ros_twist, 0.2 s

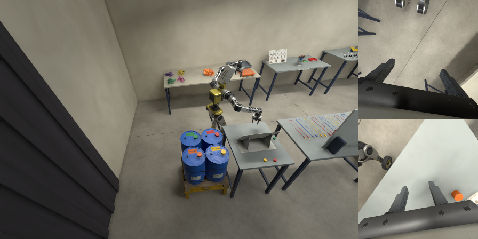R 186 -587 82, 1 0 -100, 57 -82 0, 51. L 469 168 386, 0 0 -100, 0 100 0, 110. Base. Camera -1218 -1575 1532, 25 71 -66, 91 -40 -9

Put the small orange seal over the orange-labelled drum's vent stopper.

right_twist: {linear: {x: -0.011, y: -0.163, z: 0.000}, angular: {x: 0.00, y: 0.00, z: 0.39}}
right_gripper: {position: 0.051}
left_twist: {linear: {x: 0.000, y: 0.000, z: 0.000}, angular: {x: 0.00, y: 0.00, z: 0.00}}
left_gripper: {position: 0.110}
cmd_vel: {linear: {x: 0.002, y: 0.000}, angular: {z: 0.00}}
